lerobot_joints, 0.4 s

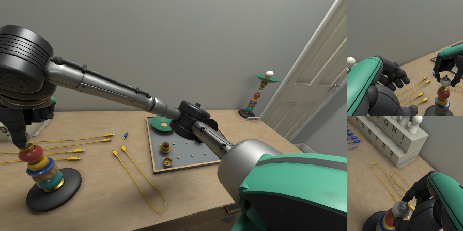R joints 89 23 -60 109 50 -94 76, 527 42 233, 0 28 -96, 100 1 0, 15, tips 15 25 124, 15 66 125, 7 45 62, -10 43 56, -22 42 51. L joints 76 47 -23 81 108 -88 -4, 563 210 326, -22 -57 -79, -73 63 -26, 39, tips 15 -20 124, 21 -74 125, 4 -74 125, -12 -75 122, -27 -77 109. Torso joints 165. Base. Head -41 24. Camera 172 -60 475, 58 -60 -55, -64 -76 15
{"right_j1.pos": 88.6, "right_j2.pos": 23.0, "right_j3.pos": -59.6, "right_j4.pos": 109.2, "right_j5.pos": 50.4, "right_j6.pos": -94.0, "right_j7.pos": 76.4, "right_grip.pos": 16, "right_thumb_x.pos": 15.4, "right_thumb_y.pos": 25.3, "right_thumb_z.pos": 124.3, "right_index_x.pos": 15.4, "right_index_y.pos": 66.3, "right_index_z.pos": 125.3, "right_middle_x.pos": 6.6, "right_middle_y.pos": 45.2, "right_middle_z.pos": 62.4, "right_ring_x.pos": -10.0, "right_ring_y.pos": 43.2, "right_ring_z.pos": 55.7, "right_little_x.pos": -21.9, "right_little_y.pos": 41.8, "right_little_z.pos": 50.5, "left_j1.pos": 75.7, "left_j2.pos": 46.6, "left_j3.pos": -23.4, "left_j4.pos": 81.3, "left_j5.pos": 107.8, "left_j6.pos": -87.5, "left_j7.pos": -3.7, "left_grip.pos": 41, "left_thumb_x.pos": 14.7, "left_thumb_y.pos": -20.0, "left_thumb_z.pos": 124.2, "left_index_x.pos": 21.0, "left_index_y.pos": -74.0, "left_index_z.pos": 125.4, "left_middle_x.pos": 4.1, "left_middle_y.pos": -74.4, "left_middle_z.pos": 124.9, "left_ring_x.pos": -12.4, "left_ring_y.pos": -75.0, "left_ring_z.pos": 121.7, "left_little_x.pos": -27.5, "left_little_y.pos": -76.7, "left_little_z.pos": 109.3, "t1.pos": 165.0, "forward.pos": 0.0, "left.pos": 0.0, "turn_left.pos": 0.0, "pan.pos": -40.9, "tilt.pos": 24.0}

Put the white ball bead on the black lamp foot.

{"right_j1.pos": 87.0, "right_j2.pos": 23.6, "right_j3.pos": -60.4, "right_j4.pos": 109.8, "right_j5.pos": 49.0, "right_j6.pos": -92.7, "right_j7.pos": 76.6, "right_grip.pos": 0, "right_thumb_x.pos": 16.2, "right_thumb_y.pos": 39.1, "right_thumb_z.pos": 121.1, "right_index_x.pos": 17.1, "right_index_y.pos": 52.9, "right_index_z.pos": 121.7, "right_middle_x.pos": 6.6, "right_middle_y.pos": 44.4, "right_middle_z.pos": 62.9, "right_ring_x.pos": -10.2, "right_ring_y.pos": 43.4, "right_ring_z.pos": 55.6, "right_little_x.pos": -21.2, "right_little_y.pos": 41.0, "right_little_z.pos": 51.2, "left_j1.pos": 75.7, "left_j2.pos": 46.6, "left_j3.pos": -23.4, "left_j4.pos": 81.3, "left_j5.pos": 107.8, "left_j6.pos": -87.5, "left_j7.pos": -3.7, "left_grip.pos": 41, "left_thumb_x.pos": 14.8, "left_thumb_y.pos": -19.6, "left_thumb_z.pos": 124.3, "left_index_x.pos": 20.9, "left_index_y.pos": -73.2, "left_index_z.pos": 125.1, "left_middle_x.pos": 4.1, "left_middle_y.pos": -74.2, "left_middle_z.pos": 124.7, "left_ring_x.pos": -12.4, "left_ring_y.pos": -74.6, "left_ring_z.pos": 121.7, "left_little_x.pos": -27.5, "left_little_y.pos": -76.5, "left_little_z.pos": 109.3, "t1.pos": 165.1, "forward.pos": 0.0, "left.pos": 0.0, "turn_left.pos": 0.0, "pan.pos": -40.9, "tilt.pos": 23.9}
